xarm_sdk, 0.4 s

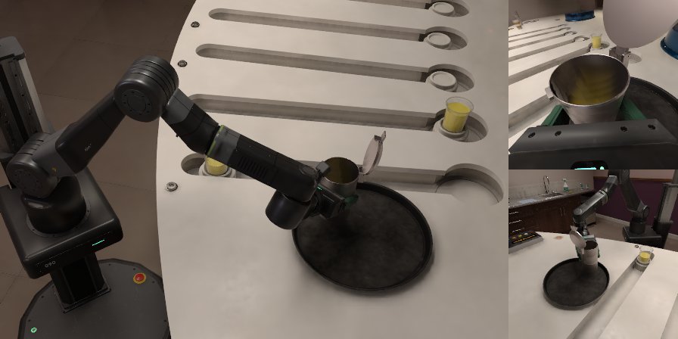R 482 588 129, -24 86 -46, 96 26 0, 86. Camera 1151 -82 1114, -60 38 -70, 54 84 0
arm.set_servo_cartesian([482.1, 587.5, 128.5, -179.4, -62.8, 104.8])
arm.set_gripper_position(663)

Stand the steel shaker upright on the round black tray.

arm.set_servo_cartesian([542.3, 609.7, 95.6, -180.2, -62.8, 101.2])
arm.set_gripper_position(587)
